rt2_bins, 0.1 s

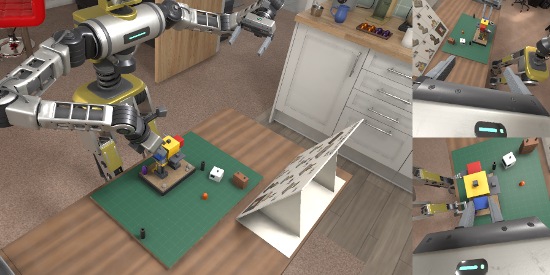R 398 -200 961, 4 56 -83, 100 -6 0, 31. L 384 271 1142, 3 -80 -59, -100 -4 0, 110. Base. Camera 920 -766 1666, -41 65 -64, 79 60 10

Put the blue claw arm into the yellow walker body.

0 128 128 127 128 128 128 207 128 128 128 128 128 128 0 128 128 128
